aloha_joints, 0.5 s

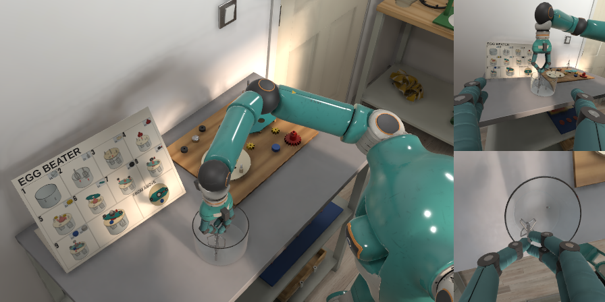R joints 114 49 -81 89 -77 94 33, 506 -104 143, -3 -10 -99, -85 -52 7, 0, tips 0 -7 145, 12 7 146, -12 3 144. L joints 25 41 18 117 -69 66 -135, 454 196 197, 36 -93 -7, -93 -37 0, 126, tips 0 75 145, 12 -74 147, -12 -74 147. Torso joints 446. Base. Camera 572 609 1170, -9 -69 -72, -99 13 0
[0.431, 0.720, 0.314, 2.047, -1.207, 1.151, -2.352, 1.00, 0.000, 0.075, 0.145, 0.012, -0.074, 0.147, -0.012, -0.074, 0.147, 1.992, 0.853, -1.407, 1.553, -1.350, 1.649, 0.571, 0.00, 0.000, -0.007, 0.145, 0.012, 0.007, 0.146, -0.012, 0.003, 0.144, 0.446, 0.000, 0.000, 0.000]

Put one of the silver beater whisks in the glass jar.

[0.431, 0.720, 0.314, 2.047, -1.207, 1.151, -2.352, 1.00, 0.000, 0.075, 0.145, 0.012, -0.074, 0.147, -0.012, -0.074, 0.147, 1.987, 0.849, -1.409, 1.553, -1.354, 1.644, 0.573, 0.00, 0.000, 0.000, 0.142, 0.012, -0.003, 0.141, -0.012, 0.000, 0.143, 0.446, 0.000, 0.000, 0.000]
